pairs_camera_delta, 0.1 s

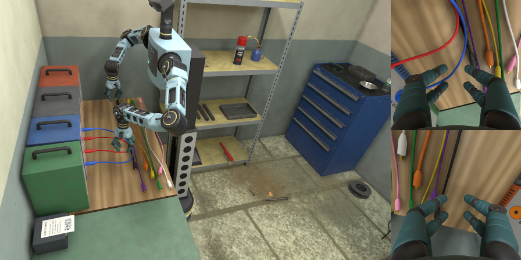R -524 -208 1727, -16 77 62, -77 29 -56, 29, tips 19 -23 131, 19 22 131, -19 23 131, -19 -23 131. L -367 92 1384, -13 82 55, 99 12 5, 29, tips 18 23 131, 19 -23 131, -19 -23 131, -19 23 131. Base. Camera 1916, 13 -79 -60

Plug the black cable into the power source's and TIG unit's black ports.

R: position x=+1 y=-28 z=+59 rotation rx=-1.1 ry=+9.0 rz=+7.1 grip=-1 thumb thumb_x=+0 thumb_y=+0 thumb_z=+0 index index_x=+0 index_y=+0 index_z=+0 middle middle_x=+0 middle_y=+0 middle_z=+0 ring ring_x=+0 ring_y=-1 ring_z=+0 | L: position x=+23 y=-4 z=+17 rotation rx=+1.7 ry=-10.7 rz=-8.1 grip=+1 thumb thumb_x=+0 thumb_y=+0 thumb_z=+0 index index_x=+0 index_y=+0 index_z=+0 middle middle_x=+0 middle_y=+0 middle_z=+0 ring ring_x=+0 ring_y=+0 ring_z=+0 | base forward=+0 left=+0 turn_left=+0.0
